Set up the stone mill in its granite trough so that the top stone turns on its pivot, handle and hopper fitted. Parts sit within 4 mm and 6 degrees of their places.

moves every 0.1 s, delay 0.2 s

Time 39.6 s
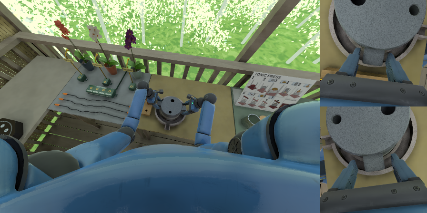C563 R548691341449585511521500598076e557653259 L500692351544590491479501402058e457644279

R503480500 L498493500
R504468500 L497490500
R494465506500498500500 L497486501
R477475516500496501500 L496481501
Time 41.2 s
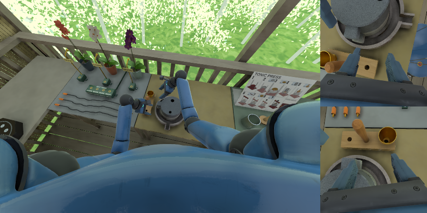C563 R497680373444583497495500600076e545639299 L483681332551584519487529405058e448653243

R474516517501497501500 L494500491503499499500
R487515509501498501500 L496500494502499500500
R497511503 L498499497
R501505501
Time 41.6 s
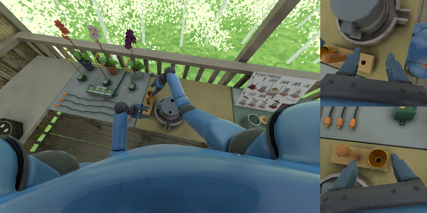C563 R483686381443582493489500599076e539631309 L479681327552582525489535407058e448653235

L500500499
hold
hold
hold
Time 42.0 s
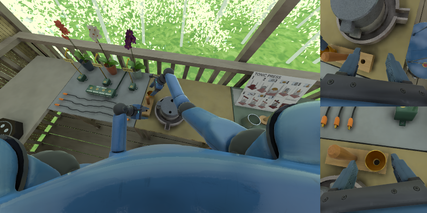C563 R483688382442581494489500599076e539631310 L479681327552582526489536407058e448653235

hold
hold
L500500499
hold
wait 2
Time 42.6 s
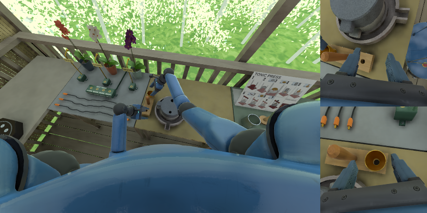C563 R483688382442581494489500599076e539631309 L479681327552582526489536407058e448653235

R498505500
R496513500
R492521500
R490526500
